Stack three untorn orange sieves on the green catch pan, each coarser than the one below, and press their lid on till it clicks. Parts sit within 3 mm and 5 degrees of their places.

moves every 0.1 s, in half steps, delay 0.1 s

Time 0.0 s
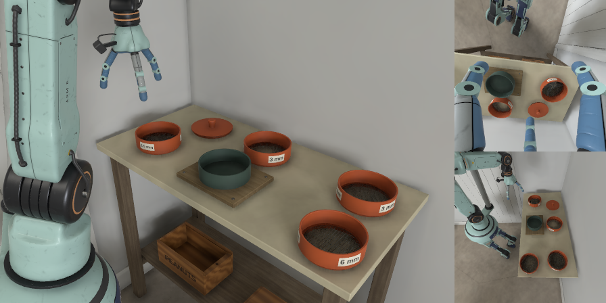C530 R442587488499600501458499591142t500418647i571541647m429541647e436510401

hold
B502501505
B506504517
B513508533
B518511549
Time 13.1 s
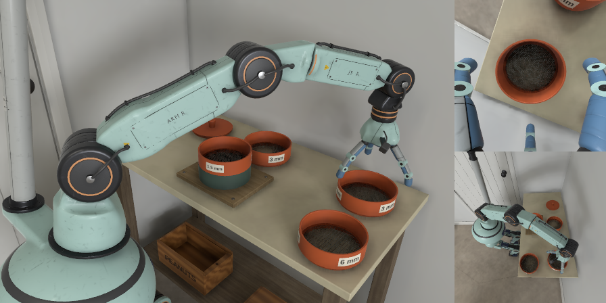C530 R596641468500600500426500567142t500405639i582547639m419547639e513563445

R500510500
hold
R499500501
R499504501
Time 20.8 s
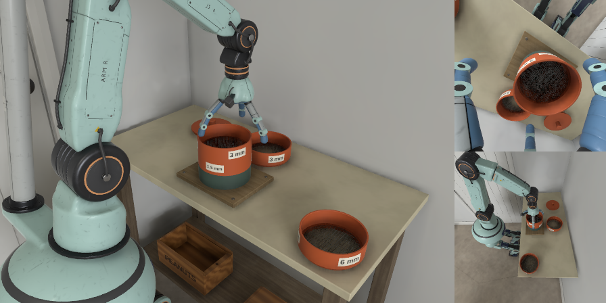C530 R508618484500600501426499568142t500406639i581547639m418547639e450512435

R568516423
R568522423
R570522422
R568522423
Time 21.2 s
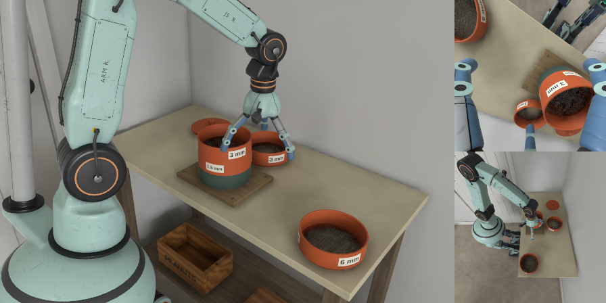C530 R523621467499600501426499568142t500406639i581547639m418547639e454513436

R568522423
R568524423
R568524423
R568524423
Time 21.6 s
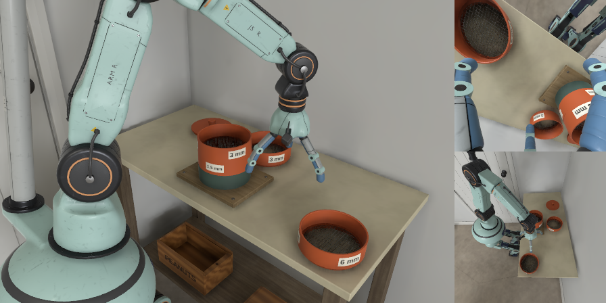C530 R538625450499600501426499568142t500406639i581547639m418547639e464516436

R568526423
R567532425
R564538427
R558550435
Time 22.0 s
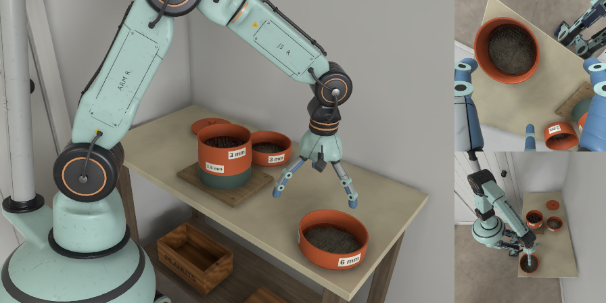C530 R553631433500600501426499568142t500406639i582547639m418547639e477521433

R550560445500500500500
R533560465
R515550484499500499500
R504528496
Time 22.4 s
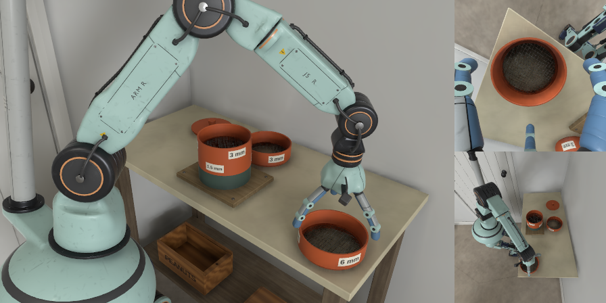C530 R562643423499600501426499568142t500406639i582547639m418547639e490529429

hold
hold
hold
R496518498
R495538497t500503502i498499503m503498503
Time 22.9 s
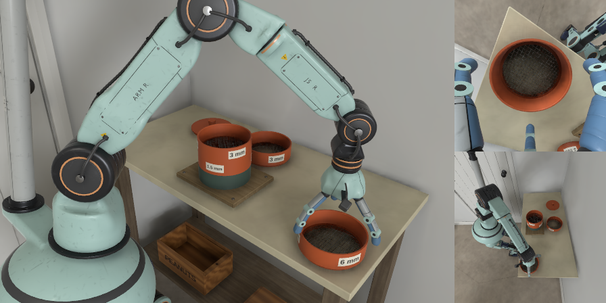C530 R562645423500600500426500568142t500406639i582547639m418547639e492531429

R496542498
R500532500499500499500t500502501i501500500m501500500
R500520500t500508504i492495504m508496504
Rt500501501i498499501m501500501
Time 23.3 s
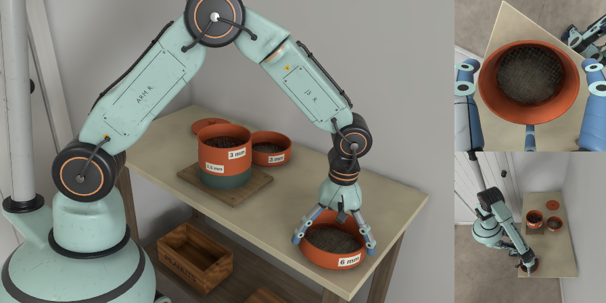C530 R561653422500600500426500568142t500408641i581547641m421546641e495534429

hold
Rt500502502i497498503m501499502
Rt500510504i490494505m510494505
Rt500512504i489494504m511493504
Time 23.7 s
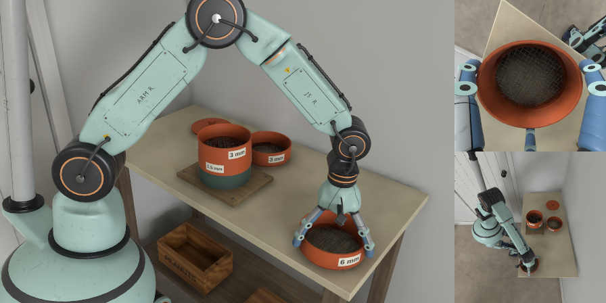C530 R561654422500600500426500568142t500411643i578545642m422545642e496534429

Rt500500499i499500500m511494503
Rt500506502i488493505m510494504
Rt500518505i473484508m524486507
Rt500530507i458476508m535480507
Rt500529507i461477507
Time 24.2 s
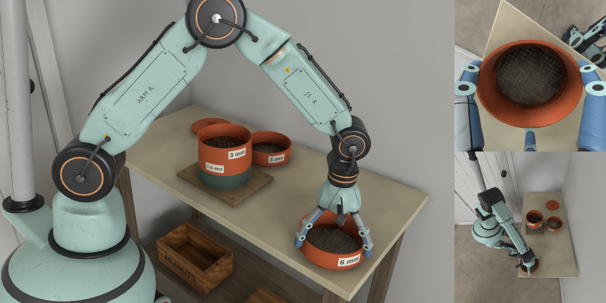C530 R561654422500600500426500568142t500415644i573542645m429541645e495534429

Ri462476507m535480507
Ri463476507m536480507
hold
R500496500
R497478503i464475507
R495456507
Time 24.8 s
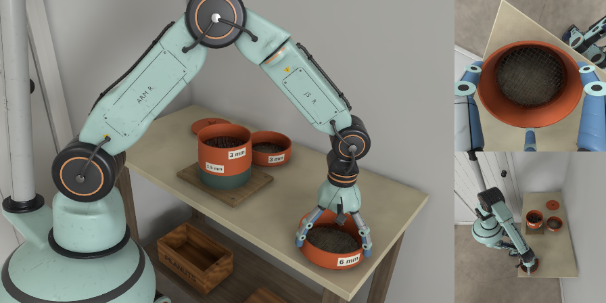C530 R561654422501600500426501568142t500417645i571542645m429541645e495534429

R483432517
R471418531
R461420546
R453428555
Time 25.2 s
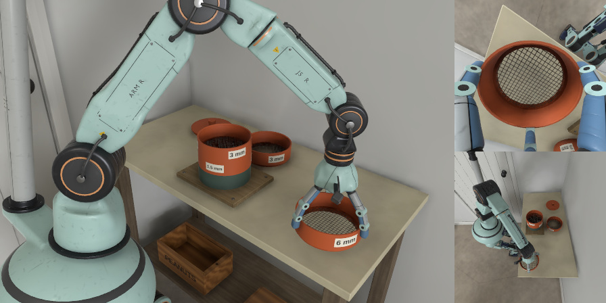C530 R558641426501600500426501568142t500417645i571542645m430541645e486527430

R445438565i464474506m535479506
R441446569
R438452571
R439456573
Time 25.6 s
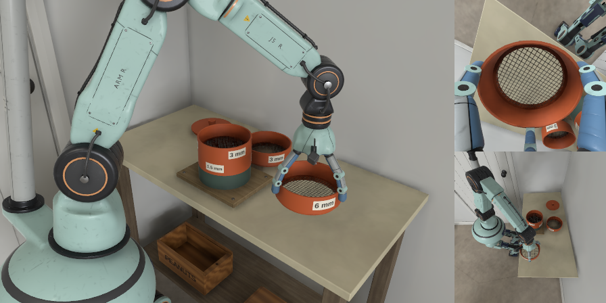C530 R546627439501600500426501568142t500417645i572542645m430541645e471519434

R439458573
R438458571
R436458573
R439458573i464473506m534479506
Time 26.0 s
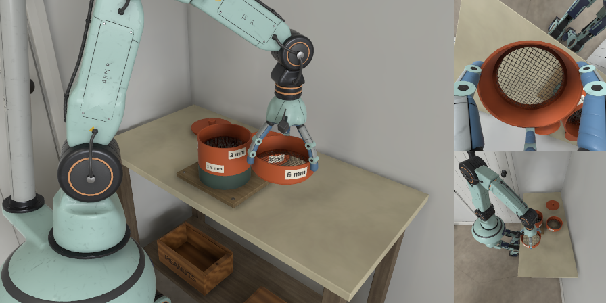C530 R533617455501600500426501568142t500416645i571541645m430541645e458514435

R438458574
R439458573500500500500
R438458574
R438462574
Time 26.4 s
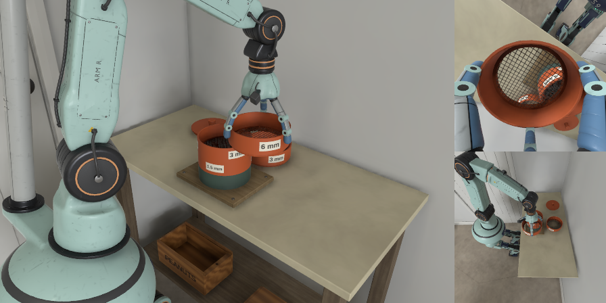C530 R519608471501600499426501568142t500416645i572541645m430541645e448511433

R437472577
R437488577i465473507
R444522566
R454552554
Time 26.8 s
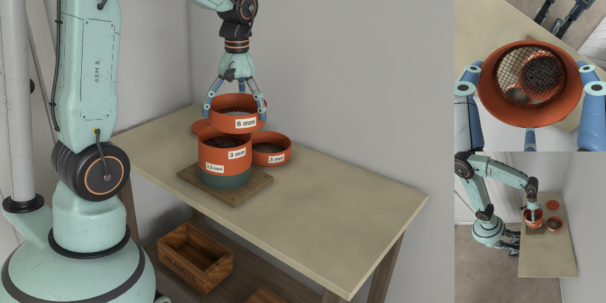C530 R505602487501600499426501568142t500416645i572541645m430541645e445510431

R474560534
R491548514
R497528503
hold
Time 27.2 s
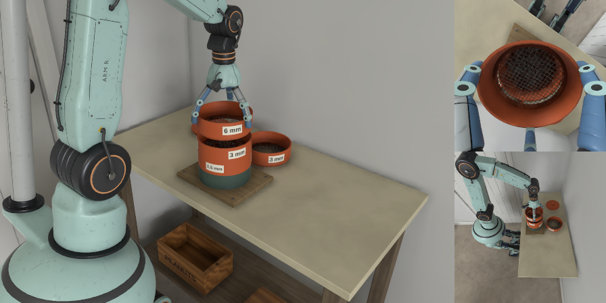C530 R499613495500600499426501568142t500416645i572541645m430541645e448512435

Rt501529506i465472506m533479506
hold
R500502500
R503508500
R503512500t501529507m532479507
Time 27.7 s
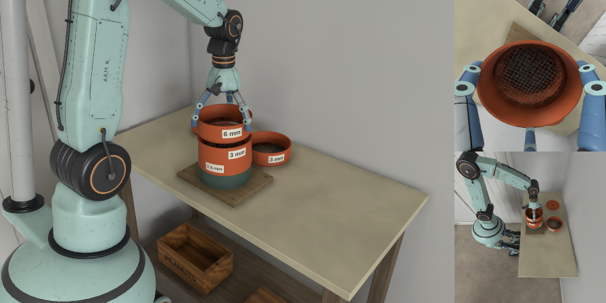C530 R498615495500600500426500568142t500416644i572540645m430540645e449512435

R501516501
R501516501
R500516500t501530507m531480506
R500516500
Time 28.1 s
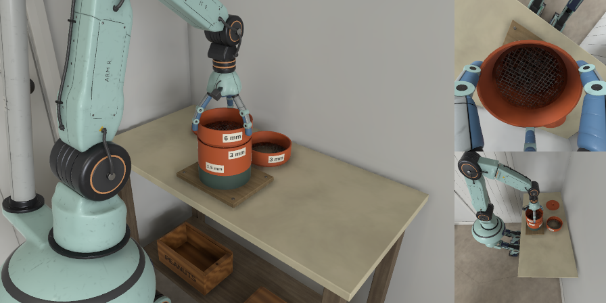C530 R499618495500600500426500568142t500416644i572540645m430540646e450512437

hold
hold
R500504500t501522506i473480507m523485506
Rt500507503i491493504m508495503
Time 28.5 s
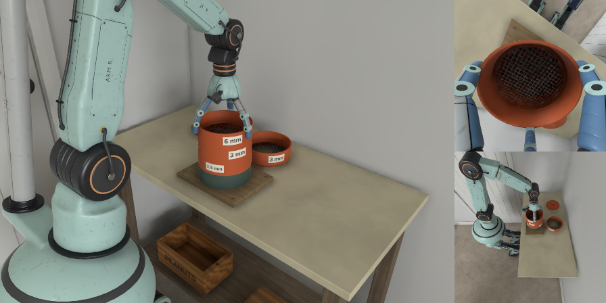C530 R499620495500600500426500568142t500416644i572540645m430540646e450513438

Rt500499500i501500500m499500500
Rt500497500i502501500m498501500
Rt500496498i503502499m496502499
Rt500491495i507505495m491505495
Rm491505494
Rt500497497m494504495
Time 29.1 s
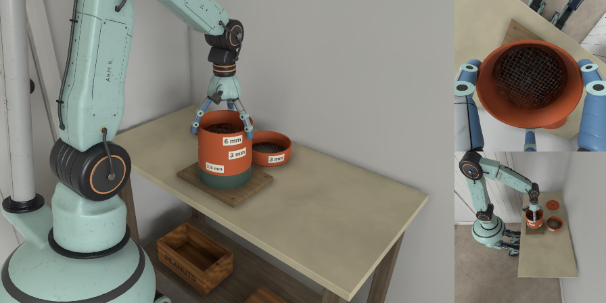C530 R499620495500600500426500568142t500410642i577544643m424544644e451513438

Rt500502501i501501500m499501499
Ri499500501
Ri498499501m502499501
hold
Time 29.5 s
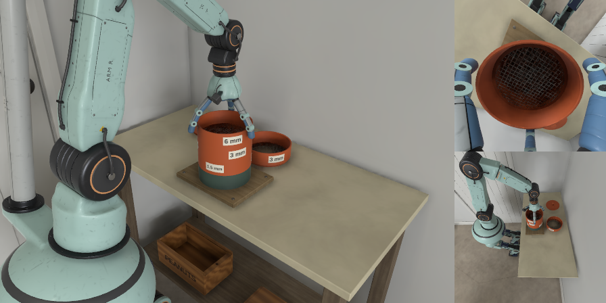C530 R499620495500600500426500568142t500407640i582547640m419547640e451513438

hold
hold
R500476500t500499499i502501499m498501499
R500448500
R498426507
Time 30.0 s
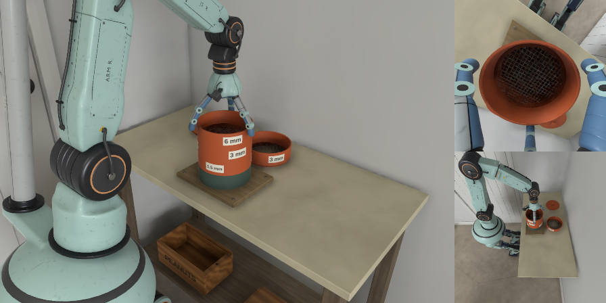C530 R499617495500600500426500568142t500407640i580546640m420546640e450512437

R497422521
R493446552500500500500
R488476580t500506504i494497504m505497504
R485496594t500512507i489494507m511494507
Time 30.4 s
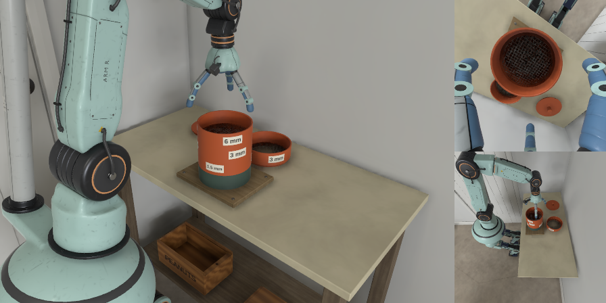C530 R498603503501600500426501568142t500407640i581547640m419547640e448512435

R486500596t500512507i489494507m511494507
R486500596t500510504i490494504m511494504
R486500596t500507501i491495502m510494502
R484502597t500505500i489494500m511493500
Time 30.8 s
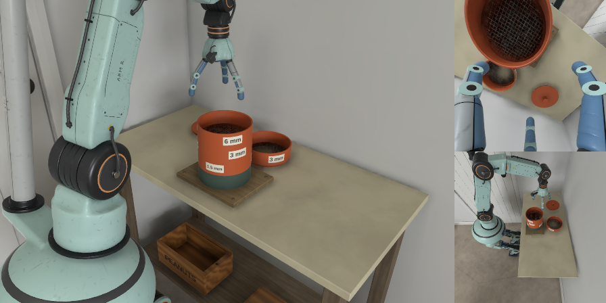C530 R494603524500600499426501568142t500420647i569540647m431540647e454516448

R486502596t500503500i490494500m510494500
R486500596t500504500i490494500m510494500
R486500596t500509500i490494500m510494500
R485500594t500510500i490494500m510494500
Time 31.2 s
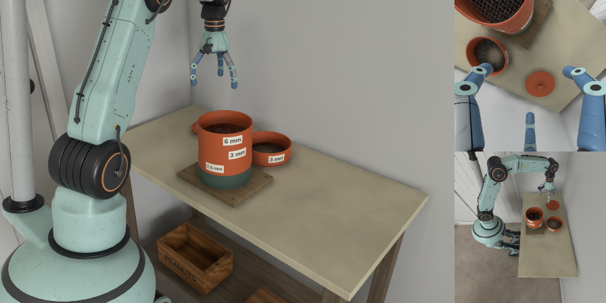C530 R491603545500600499426501567120t500426647i557533647m444532647e458525464

R485500594t500510500i490494500m510494500
R485502594t500509500i490494500m510494500
R487506594t500508500i490494500m510494500
R488528580503500500500t500509500i490494500m510494500
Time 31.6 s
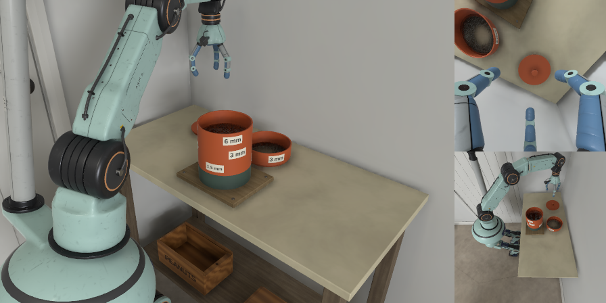C530 R488603566500600499426501567094t500438647i545526647m455526647e460539481

R491554559t500509500i490494500m510494500
R495576531t500510500i489494500m511494500
R499590511t500510500i491495500m509495500
R501594501t500511500i495497500m505498500
